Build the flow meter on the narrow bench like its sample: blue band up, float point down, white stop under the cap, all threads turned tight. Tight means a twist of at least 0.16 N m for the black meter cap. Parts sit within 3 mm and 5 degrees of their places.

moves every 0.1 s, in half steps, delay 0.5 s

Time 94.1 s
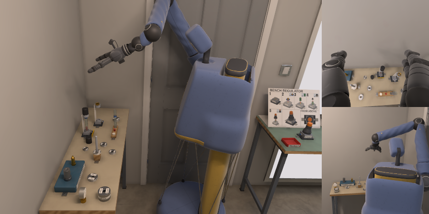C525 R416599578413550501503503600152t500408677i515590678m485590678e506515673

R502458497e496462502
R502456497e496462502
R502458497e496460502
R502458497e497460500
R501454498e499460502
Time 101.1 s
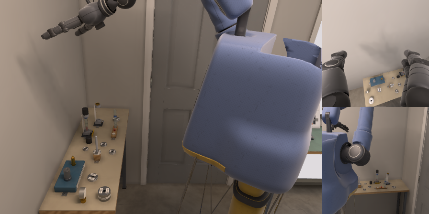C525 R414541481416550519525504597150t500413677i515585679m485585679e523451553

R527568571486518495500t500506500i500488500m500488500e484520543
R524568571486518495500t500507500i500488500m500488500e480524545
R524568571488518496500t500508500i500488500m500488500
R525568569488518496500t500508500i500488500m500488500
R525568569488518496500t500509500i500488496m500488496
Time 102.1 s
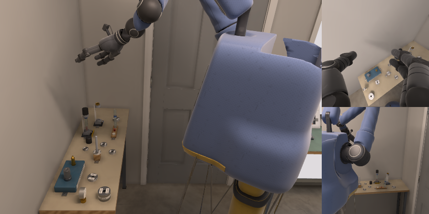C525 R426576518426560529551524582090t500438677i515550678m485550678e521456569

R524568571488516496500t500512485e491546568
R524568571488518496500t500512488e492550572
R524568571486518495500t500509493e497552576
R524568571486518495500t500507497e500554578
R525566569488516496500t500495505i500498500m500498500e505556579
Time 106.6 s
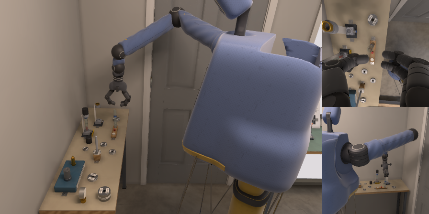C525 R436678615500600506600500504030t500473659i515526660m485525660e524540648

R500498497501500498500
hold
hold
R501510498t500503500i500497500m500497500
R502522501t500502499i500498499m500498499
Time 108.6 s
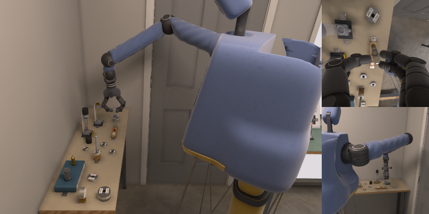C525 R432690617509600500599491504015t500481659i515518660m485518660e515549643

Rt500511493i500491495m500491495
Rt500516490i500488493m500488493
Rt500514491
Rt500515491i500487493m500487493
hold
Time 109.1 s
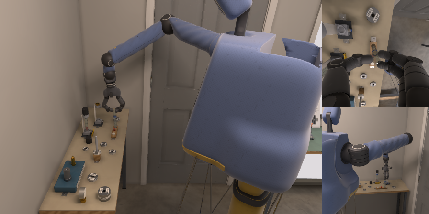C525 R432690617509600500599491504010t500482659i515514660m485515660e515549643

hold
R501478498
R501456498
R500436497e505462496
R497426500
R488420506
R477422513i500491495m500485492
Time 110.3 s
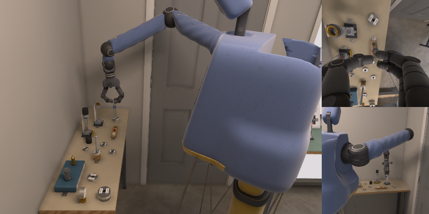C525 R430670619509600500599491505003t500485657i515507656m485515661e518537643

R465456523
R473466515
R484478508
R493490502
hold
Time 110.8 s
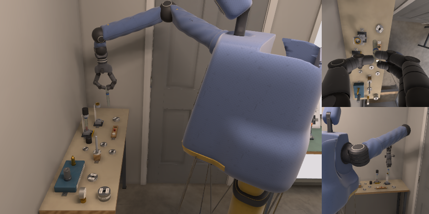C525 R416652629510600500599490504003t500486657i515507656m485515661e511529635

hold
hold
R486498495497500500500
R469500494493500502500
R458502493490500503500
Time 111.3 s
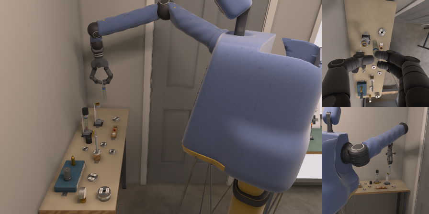C525 R412647632509600500599491505003t500486657i515507656m485515661e509527632

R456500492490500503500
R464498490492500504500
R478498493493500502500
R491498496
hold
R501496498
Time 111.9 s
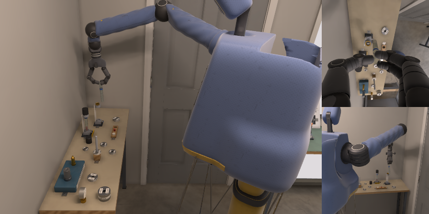C525 R405648631508600495600492505003t500486657i515507656m485515661e503531628

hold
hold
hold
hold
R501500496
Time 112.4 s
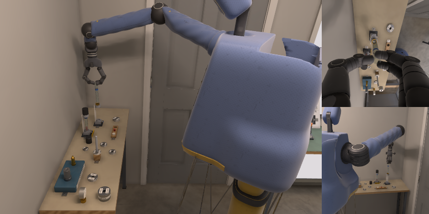C525 R400648631507599491600493505003t500486657i515507656m485515661e501533627

R502504497
R502506497
R501506498
R501508496
R501496496
hold
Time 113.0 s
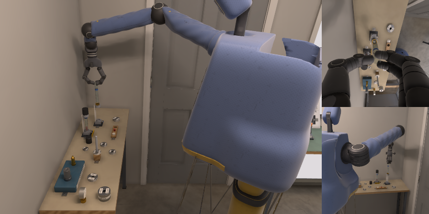C525 R400649631507599491600493505003t500486657i515507656m485515661e501533627

hold
hold
hold
hold
hold
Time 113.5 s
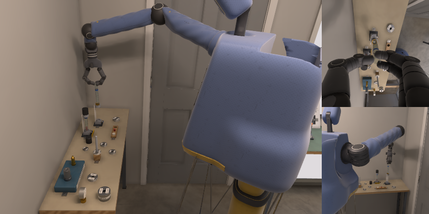C525 R400649631507599491600493505003t500486657i515507656m485515661e500534627

R501498496
R501500496
R502500497
R502500497
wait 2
R501496498
hold
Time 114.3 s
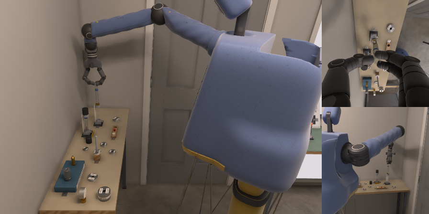C525 R400650631507599491600493505003t500486657i515507656m485515661e501534627

R504496495
R503494492
hold
R502496494
R501498496
R500500497
hold
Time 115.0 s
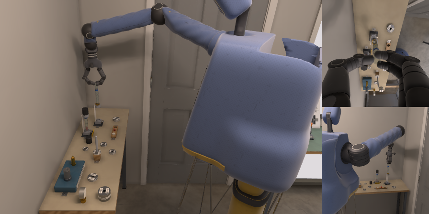C525 R400649631507599491600493505003t500486657i515507656m485515661e501533627

R502500497
R502500497
hold
hold
R500498497
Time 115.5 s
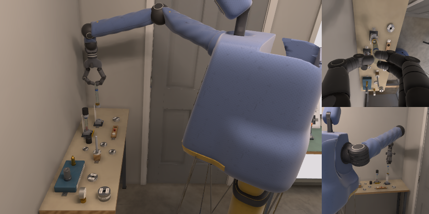C525 R400650630507599491600493505003t500486657i515507656m485515661e501533627

R498496499
hold
R501494498
R503494500
R504496498
R502500497
R501500496
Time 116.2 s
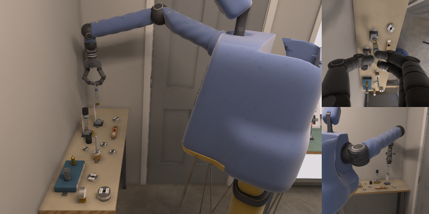C525 R399650631507599491600493505003t500486657i515507656m485515661e500534627

R501500496
R501500496
R501500496
R501498496
R504496498
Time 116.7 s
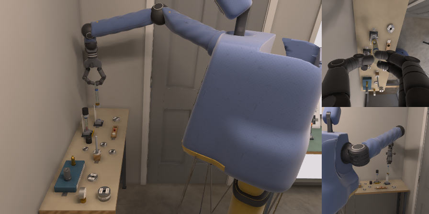C525 R400650631507599491600493505003t500486657i515507656m485515661e500534627

R506496499
R504494498
R504492495
R504494495
hold
R501500496
hold
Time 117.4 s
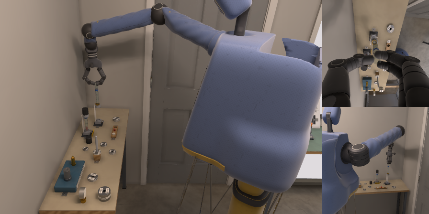C525 R400649631507599491600493505003t500486657i515507656m485515661e501533627

R502500497
hold
R502500497
R501500496
R498500496
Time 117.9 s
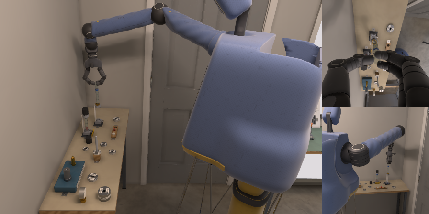C525 R400649631507599491600493505003t500486657i515507656m485515661e501533627

R500498497
R502496494
R505496494
R503494492
R500492493
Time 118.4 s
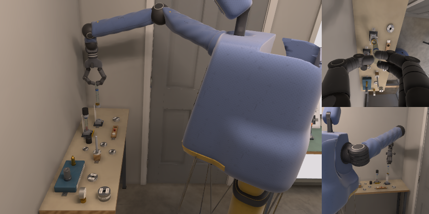C525 R400650631507599491600493505003t500486657i515507656m485515661e501534627

R499494494
hold
R502500497
R502500497
R502500497
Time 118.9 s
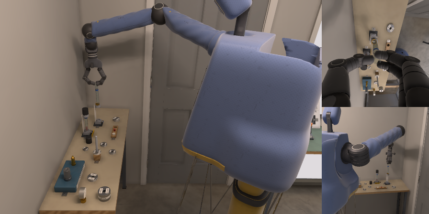C525 R400649630507599491600493505003t500486657i515507656m485515661e501533627

hold
R501500496
R500500497
R501500498
hold
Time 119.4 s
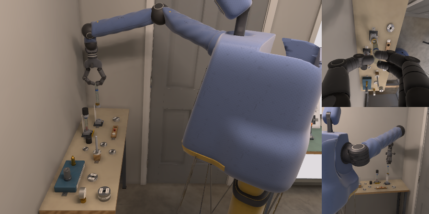C525 R400650630507599491600493505003t500486657i515507656m485515661e501533627

R501496496
R498496496
hold
R501494496
hold
hold
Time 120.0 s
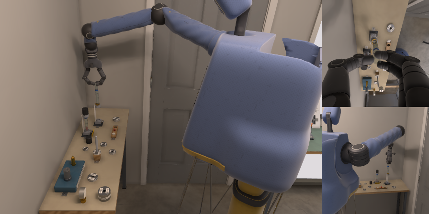C525 R400650630507599491600493505003t500486657i515507656m485515661e501534627

R501498498
R500500497
R501500496
R502500497
R502500497
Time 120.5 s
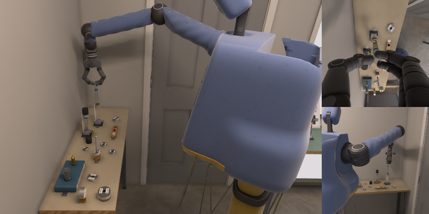C525 R400649630507599491600493505003t500486657i515507656m485515661e500533627

hold
hold
R501498498
R498496499
R498496499
R501494498
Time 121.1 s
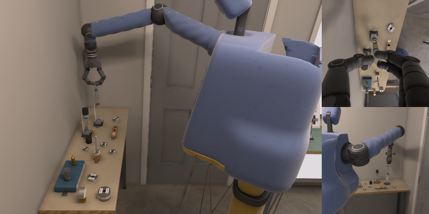C525 R400650630507599491600493505003t500486657i515507656m485515661e500534627

R503494500
R503496500
R502498497
R501500496
R501500496
R502500497
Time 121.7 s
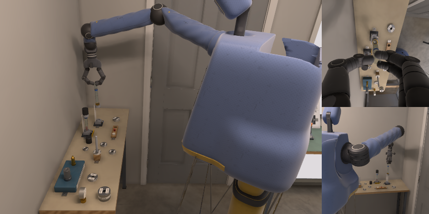C525 R399649631507599491600493505003t500486657i515507656m485515661e500534626

R502500497
R501498496
R501496498
R503496500
R504494501
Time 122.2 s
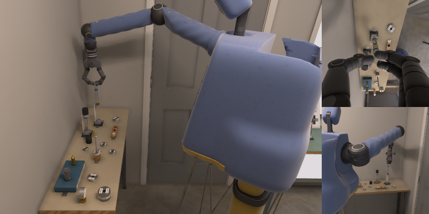C525 R399650631507599491600493505003t500486657i515507656m485515661e500534627

R504492498
R505494496
R504498495
R501500496
hold
R501500496
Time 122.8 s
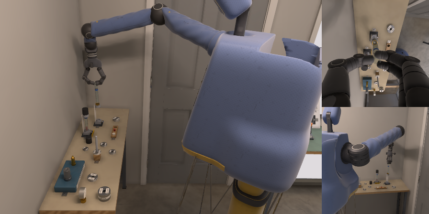C525 R400649632507599491600493505003t500486657i515507656m485515661e500534627

R502500497
R502500497
hold
R502498497
R502496497
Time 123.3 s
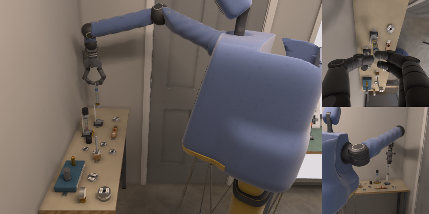C525 R400650631507599491600493505003t500486657i515507656m485515661e500534627

hold
R504494495
R506492495
R505494494
R504498495
hold
R500500497
R500500497
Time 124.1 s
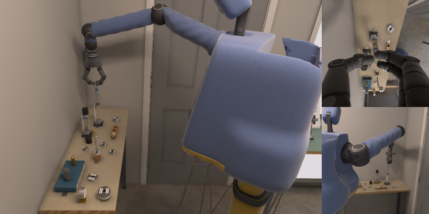C525 R400649631507599491600493505003t500486657i515507656m485515661e501533628

hold
R502500497
hold
R501500498
R500498497
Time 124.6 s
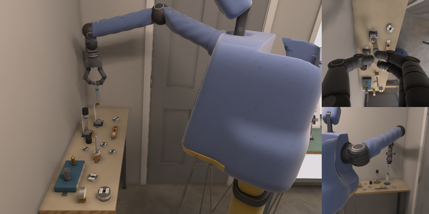C525 R400650631507599491600493505003t500486657i515507656m485515661e501534628

R502496494
R503496492
R505494494
R502492494
hold
R501498496
hold
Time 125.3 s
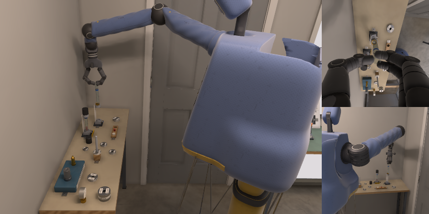C525 R400650631507599491600493505003t500486657i515507656m485515661e501534628

R502500497
hold
R502500497
hold
R501500496
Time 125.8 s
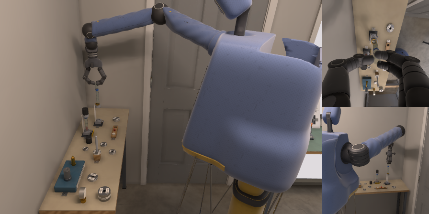C525 R401649630507599491600493505003t500486657i515507656m485515661e501533628

R500500497
R501498496
R501496496
R501496496
R499494494
R500492493
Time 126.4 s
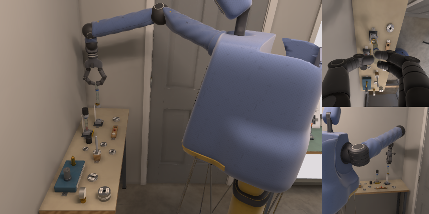C525 R401650630507599491600493505003t500486657i515507656m485515661e501534628

R500494493
R501498496
hold
R501500498
R502500497
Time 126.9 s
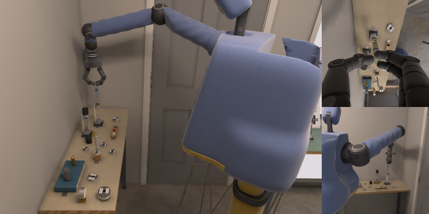C525 R400649630507599491600493505003t500486657i515507656m485515661e501534627

R502500497
R501500496
R502500497
R502502497
hold
